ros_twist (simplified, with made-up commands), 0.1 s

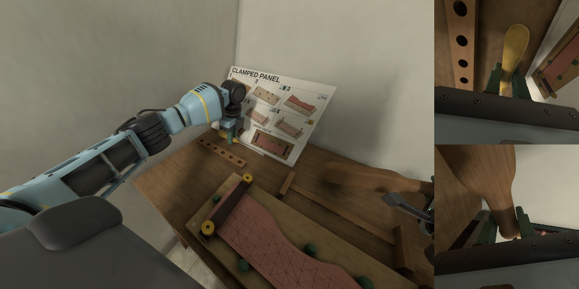R 650 -342 913, 95 -26 -15, 22 26 94, 33. L 676 217 832, -1 -6 -100, 98 -18 0, 19. Base. Head 29 41. Camera 215 40 1233, 66 36 -66, 48 -88 0

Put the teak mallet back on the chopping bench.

right_twist: {linear: {x: 0.006, y: 0.002, z: -0.068}, angular: {x: 0.03, y: 0.19, z: -0.05}}
right_gripper: {position: 0.000}
left_twist: {linear: {x: -0.001, y: 0.005, z: -0.045}, angular: {x: 0.00, y: 0.00, z: 0.00}}
left_gripper: {position: 0.000}
cmd_vel: {linear: {x: 0.000, y: 0.000}, angular: {z: 0.00}}
head: {pan: 0.00, tilt: 0.00}
